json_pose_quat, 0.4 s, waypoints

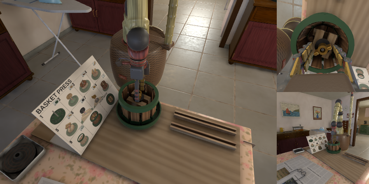R 378 229 951, -2 -1 -100, 93 38 -2, 65. Base. Camera 852 516 1519, -60 -36 -71, -52 86 0
{"arm": {"position": [0.378, 0.229, 0.951], "rotation": [0.006, -0.557, -0.830, 0.007], "gripper": 0.065}, "base": [0.000, 0.000, 0.000]}

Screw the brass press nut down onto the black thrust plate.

{"arm": {"position": [0.378, 0.229, 0.952], "rotation": [0.006, -0.382, -0.924, 0.005]}}
